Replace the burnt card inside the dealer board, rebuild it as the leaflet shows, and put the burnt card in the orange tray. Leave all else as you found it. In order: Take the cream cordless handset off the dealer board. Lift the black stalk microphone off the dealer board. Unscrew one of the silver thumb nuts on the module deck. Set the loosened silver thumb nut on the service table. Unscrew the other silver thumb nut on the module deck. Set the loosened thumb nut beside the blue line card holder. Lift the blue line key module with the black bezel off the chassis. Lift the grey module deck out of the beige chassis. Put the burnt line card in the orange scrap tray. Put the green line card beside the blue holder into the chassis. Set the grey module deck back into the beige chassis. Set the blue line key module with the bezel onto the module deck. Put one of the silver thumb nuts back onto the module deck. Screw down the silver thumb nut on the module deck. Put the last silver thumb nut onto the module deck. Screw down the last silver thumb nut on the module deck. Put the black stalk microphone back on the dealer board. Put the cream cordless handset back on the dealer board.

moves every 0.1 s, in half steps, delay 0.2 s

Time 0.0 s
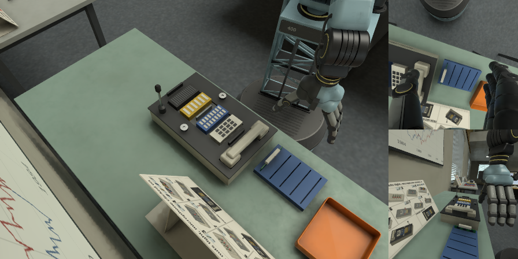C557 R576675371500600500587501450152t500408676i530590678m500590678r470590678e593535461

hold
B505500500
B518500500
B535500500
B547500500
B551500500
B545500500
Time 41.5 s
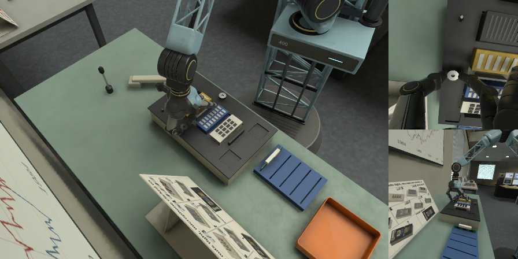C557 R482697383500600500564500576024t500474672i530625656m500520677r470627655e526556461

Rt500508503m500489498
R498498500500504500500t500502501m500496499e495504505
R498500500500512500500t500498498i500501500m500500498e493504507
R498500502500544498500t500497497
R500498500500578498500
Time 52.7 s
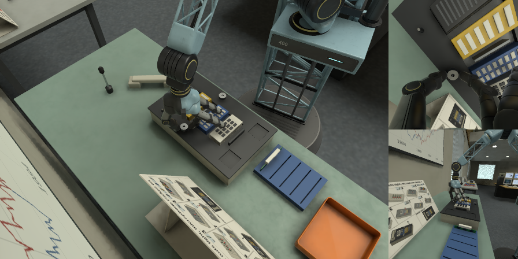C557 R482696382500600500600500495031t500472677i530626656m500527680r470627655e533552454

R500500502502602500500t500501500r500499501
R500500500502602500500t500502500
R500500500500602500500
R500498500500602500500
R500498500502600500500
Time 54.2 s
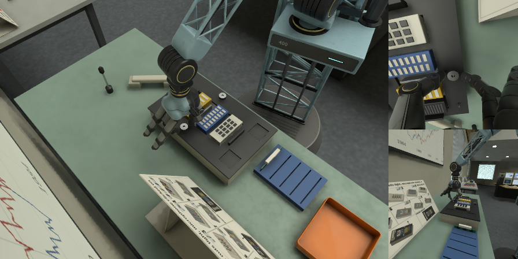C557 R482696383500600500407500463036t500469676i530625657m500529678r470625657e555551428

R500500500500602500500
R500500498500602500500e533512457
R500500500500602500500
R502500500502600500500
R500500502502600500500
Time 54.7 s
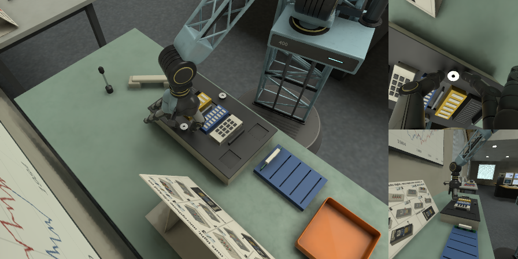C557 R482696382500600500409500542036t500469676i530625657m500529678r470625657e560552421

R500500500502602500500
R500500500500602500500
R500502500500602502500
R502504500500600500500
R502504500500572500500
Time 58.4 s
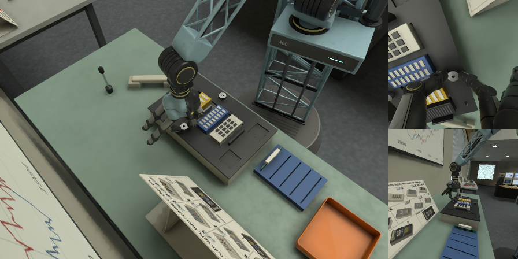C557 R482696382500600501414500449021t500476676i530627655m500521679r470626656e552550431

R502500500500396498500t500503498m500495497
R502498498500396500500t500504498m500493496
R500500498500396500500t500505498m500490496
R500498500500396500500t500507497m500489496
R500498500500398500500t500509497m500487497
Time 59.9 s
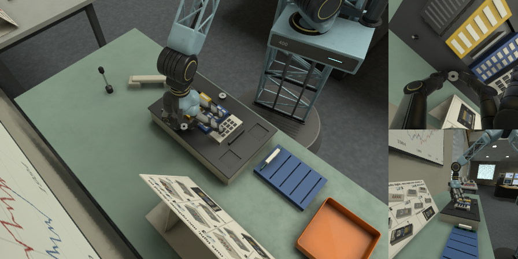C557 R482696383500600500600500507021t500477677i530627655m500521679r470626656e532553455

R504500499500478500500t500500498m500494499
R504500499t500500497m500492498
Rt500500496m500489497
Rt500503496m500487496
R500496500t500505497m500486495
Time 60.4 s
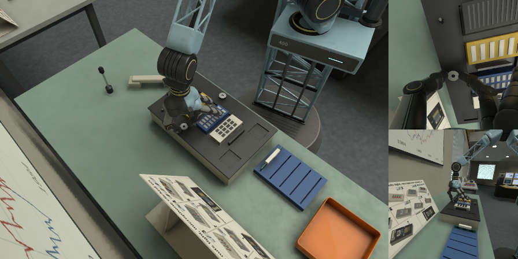C557 R482696383500600500587500550022t500475676i530627655m500521679r470626656e528554460

R500494500t500508499m500485494
R500490498
R500500500500500500500
Rt500502501m500499499
Rt500502502
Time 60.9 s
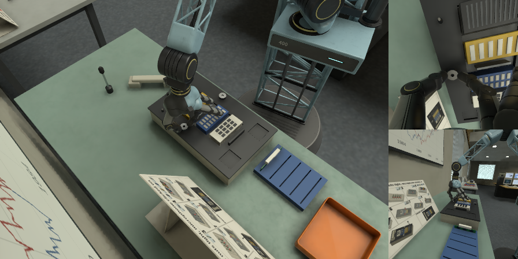C557 R482695383500600500587500549019t500476675i530627655m500519678r470626656e528554460

Rt500503503
Rt500504502m500496499
Rt500505501m500494499
R500506502500502498500
R500504502500506498500t500502499m500498499
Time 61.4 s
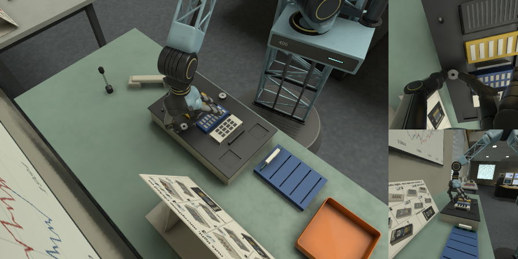C557 R482695382500600500587500550021t500476678i530627655m500521678r470626656e528554460

R502504502500512498500t500499499m500500499
R502506500500542500500m500501500
R502510500502578500500t500498499m500501500
R502508500502600500500m500501500
R500504500500604498500t500497500m500503500
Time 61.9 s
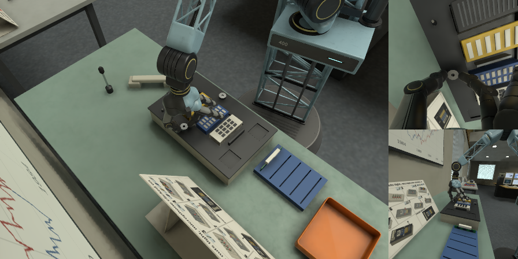C557 R482696382500600500597500523025t500475678i530627655m500522679r470626656e530553457

R500500502500606500500t500494499m500506500
R500500500500606500500t500493499i500499501m500506500r500499501
R502500498502606500500t500496499m500503500
R500500500502606498500t500500499i500498502
R498498500500606500500
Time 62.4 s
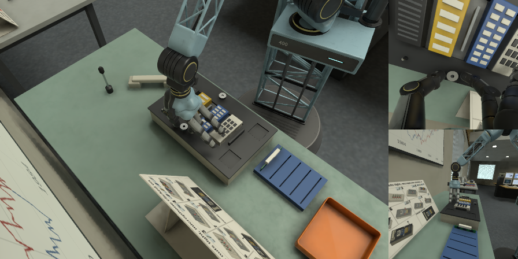C557 R482697382500600500576500436037t500468677i530626656m500528679r470626656e538551448

R500500500500606500500i500499501
R500500500500604500500
R500500500500604500500
R498500500502606500500
R500500502502606500500
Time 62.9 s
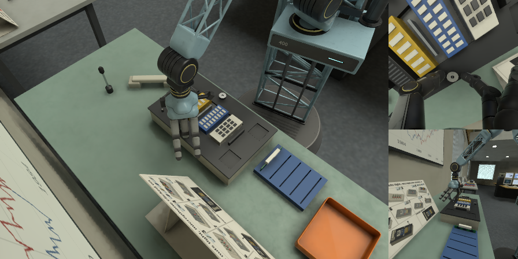C557 R482697382500600499494499400036t500469676i530625657m500528679r470625657e545550439

R500502500500606500500
R500502500500604500500
R500502500500576500500
R500502500
R500500502500506500500
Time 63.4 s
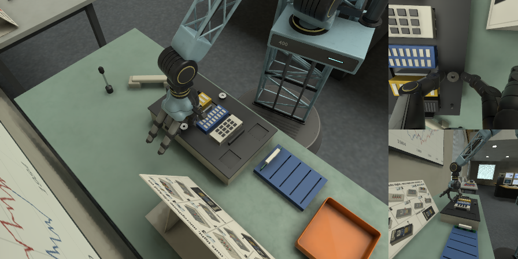C557 R482697382500600500419500441036t500469676i530625657m500528679r470625657e552551431

hold
hold
Rt500508500i500501499m500490500r500501499
hold
hold
Ri500501499m500495499
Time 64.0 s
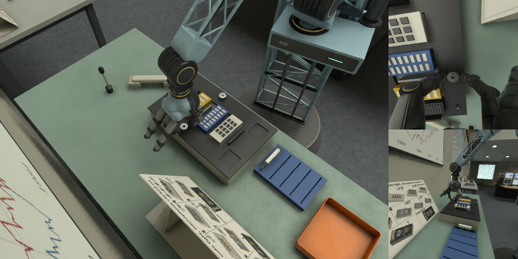C557 R482697382500600500418500443026t500473676i530625656m500522679r470626656e552551431

Rt500505499m500492498
Rt500507498m500490496
Rt500509497m500487495
Rt500510497m500485494
Rt500511496m500483493
Rt500512496m500482493
hold
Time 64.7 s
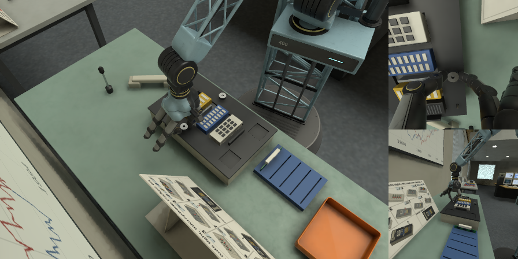C557 R482697382500600500418500443021t500476676i530626655m500521679r470626656e552551431

hold
R500500500500542500500
R500500500500582500500
R500500500502604500500
R500500500502606500500
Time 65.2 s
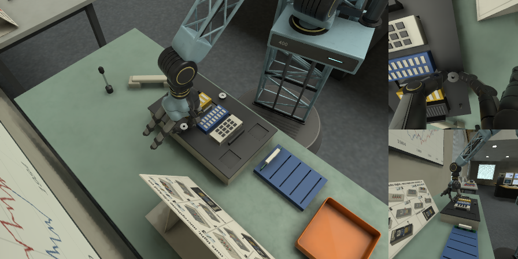C557 R482697382500600500405500467021t500476676i530626655m500521678r470626656e554551428

R502500500500606500500
R502500500500604500500
R502500500500586500500
R500500500500546500500
R502500500500514500500
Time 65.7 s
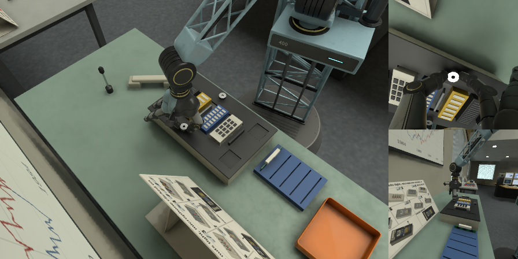C557 R481697382500600500415500553021t500477676i530626655m500521678r470626656e561553419

R500500502t500501500m500497500
Rm500495499
R500500500500494500500m500492498
R500500500500462500500t500503499m500489497
R500500500500424500500t500504498m500486496
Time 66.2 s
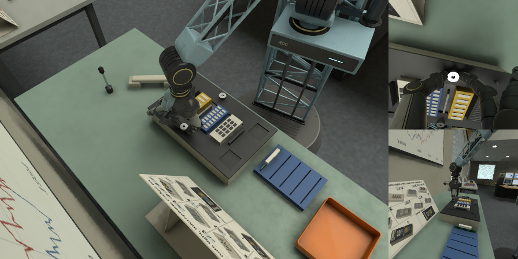C557 R482697383500600500419500558023t500476677i530626655m500522679r470626656e562554418

R500500500500400500500t500505497m500484494
R502500500500394500500
R502500498500394500500
R502498500500394500500
R502498500500394500500t500503500m500498499
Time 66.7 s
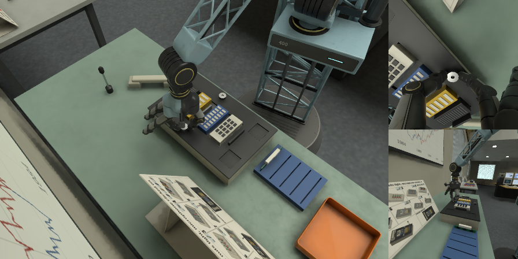C557 R481697382500600500400500491021t500475676i530626655m500520679r470626656e557552425

R502498500500394500500t500505500m500497499
R502498500500394498500t500507501
R502500500500396498500t500509500m500493498
R500500500498396500500t500510499m500490497
R500500498498396500500t500510497m500487496
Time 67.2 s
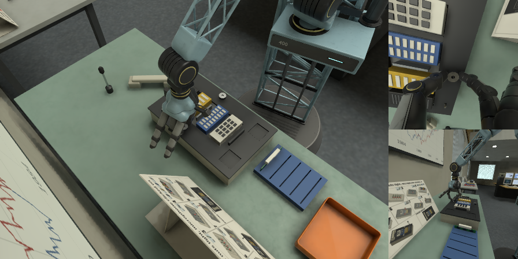C557 R482697382500600501449500414022t500476677i530626655m500522679r470626656e550550434

R500500498498396500500
R500500498500394500500
R500500498500394500500
R502500498500396500500
R502500498498396500500
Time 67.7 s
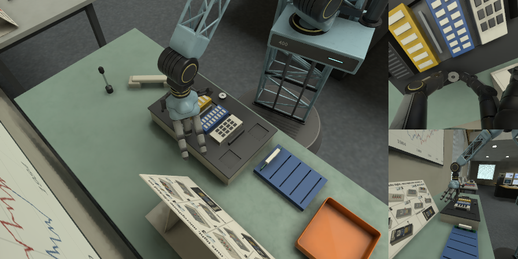C557 R482697383499600500546501411021t500477677i530626655m500521679r470626656e541550445

R502500498498394500500t500500497m500495498
R500500498500394500500t500501495m500493497e471508530
R500500500500396500500t500502494m500491496
R500500500500396500500t500505495m500489496
R500500502500396500500t500507497m500488496
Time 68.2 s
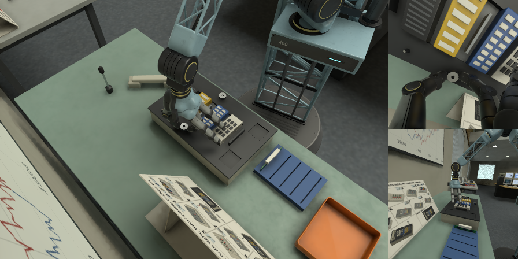C557 R482697382500600500599500484022t500475674i530626655m500520678r470626656e533552453

R500498500500400500500t500510500m500487496
R500498500500432500500
hold
Rt500503502m500498500
Rt500504501m500496499
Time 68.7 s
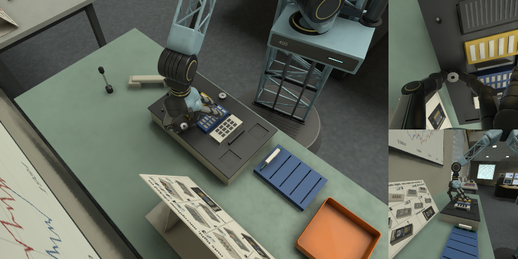C557 R482697383500600500587500549021t500476675i530626655m500520678r470626656e528555459

Rt500505501m500494499
R500498500t500507499m500491497
R500494500t500508497m500489496
R500492500t500509495m500487495
R502490500
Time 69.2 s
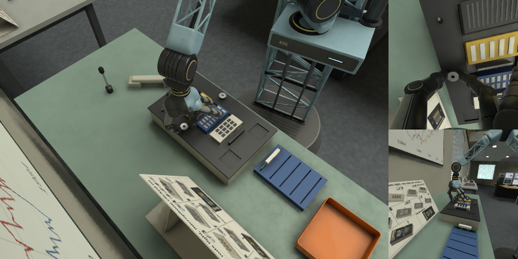C557 R482696383500600500587500549021t500476678i530626655m500521679r470626656e527555460

R500490500t500501499m500497499
R500490500t500501498m500495498
R500492500t500502498m500492497
Rt500504498m500489496
Rt500506498m500488495
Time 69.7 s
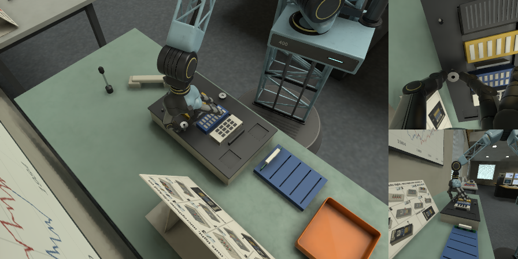C557 R482694383500600500587500549022t500475676i530626655m500521679r470626656e528554460

Rt500508498m500487495
hold
hold
R500490500
R499482504500502500500
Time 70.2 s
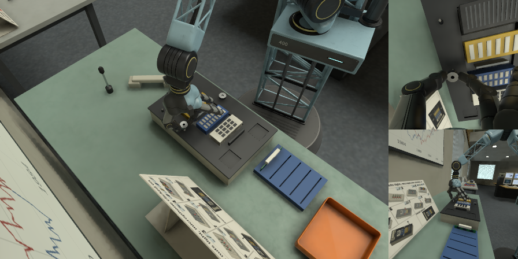C557 R482694383500600500587500549021t500475676i530626655m500520678r470626656e529554460

R497474518500520500500
R492474535500542500500
R488478559500568500500
R485488579500588498500
R481496592500604498500
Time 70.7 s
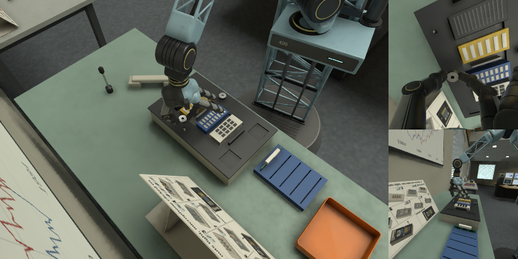C557 R481689389500600500597500524021t500475676i530626655m500520678r470626656e534549463

R480502598500612498500
R482504600502614500500
R482502600502614500500
R480502600502614500500
R480504600502614500500
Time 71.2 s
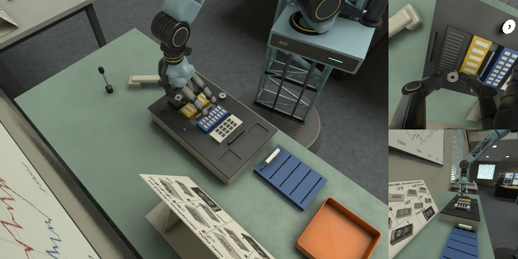C557 R476689413500600500575500434021t500475676i530626655m500520678r470626656e543542467

R480504600502614500500
R482504600502614498500
R480504600500614500500
R480504600500614500500
R482504600502614500500
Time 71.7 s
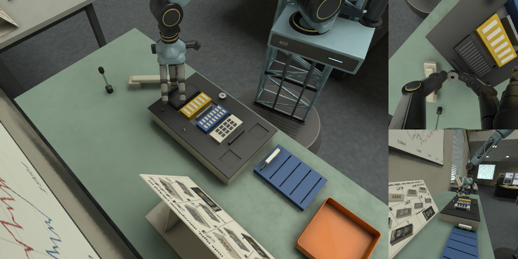C557 R471690439500600500483500401021t500475676i530626655m500520678r470626656e547539468

R482504600502614500500
R480506600502614500500
R480506600502614500500
R480518596502610500500
R484536589502602500500
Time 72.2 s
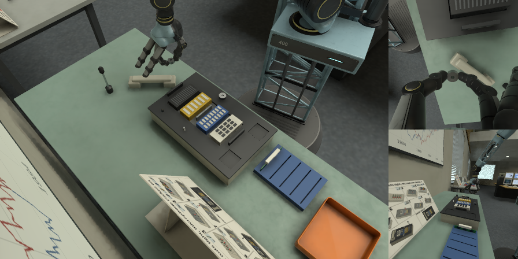C557 R466691464500600500407500463021t500475676i530626655m500520678r470626656e546540468

R489560571500582500500
R490578551500558500500
R496584528502532500500
R498580512502512500500
R502560502
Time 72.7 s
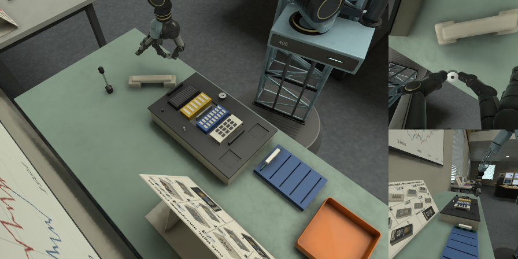C557 R463706480501600500403501526021t500475676i530626655m500520678r470626656e534548467

R502538500500500502500
R502516498
R502506498
R500500500
hold
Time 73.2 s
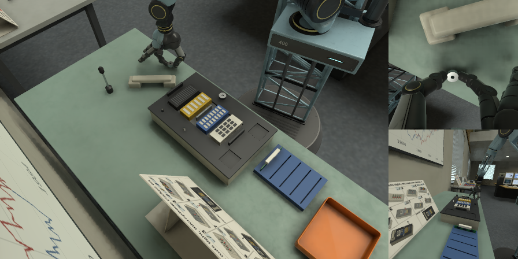C557 R463715480500600500404500527021t500475676i530626655m500520678r470626656e528552466

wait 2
R500502500
R500504500
R500506500
R500506500
R500506500
R500500500
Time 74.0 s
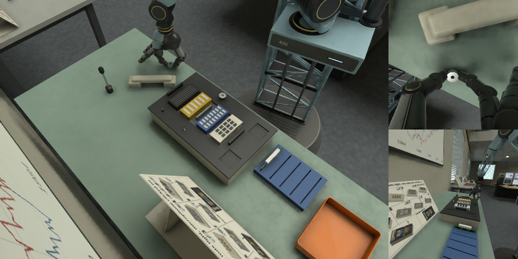C557 R463716480500600500404500527021t500475676i530626655m500520678r470626656e528553466

Rt500504500m500498500
Rt500505500
Rt500507500m500496500
Rt500508500m500493500
Rt500509499m500491499
R500502500t500510497m500488497
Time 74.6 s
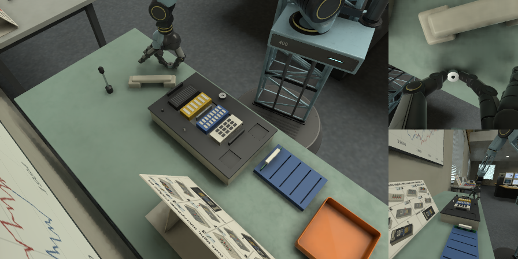C557 R463716480500600500404500527022t500476677i530626655m500521679r470626656e528553467

R500504500
R500508500
R500510500t500500498m500497498
R500500500t500500497m500495496
Rt500500496m500494496
Rt500502496m500491495
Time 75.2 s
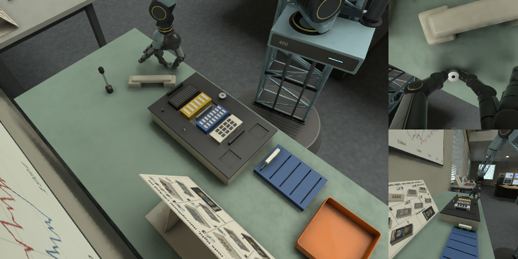C557 R463716480500600500404500527021t500477676i530626655m500521679r470626656e528553467

Rt500505497m500490496
Rt500508499m500489497
hold
Rt500502501m500499501
R500498500t500500499m500499500
Rt500499499m500499499
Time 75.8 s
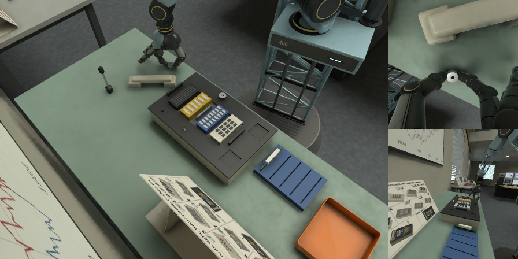C557 R463716480500600500404500527021t500475675i530626655m500519677r470626656e528553467

R500496500t500499499m500499499
R500494500t500499499m500500498
R500486500t500499499m500501499
R502474498500502500500t500496499m500503499
R507452495500508500500t500493500m500509500
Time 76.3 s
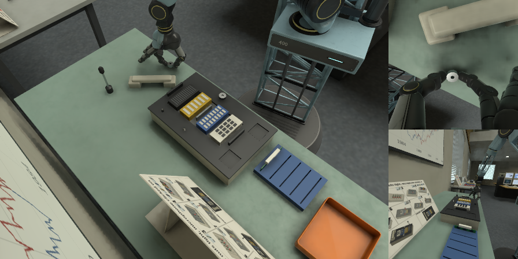C557 R463715480500600500404500527025t500473674i530626655m500521677r470626656e529552467

R512432486500518500500t500493501i500499501m500509501r500499501
R525426468500538500500t500496501m500507501
R540434452500558500500t500499501m500504501
R550452441500570498500t500500501i500499501
R555468438500576498500t500500501
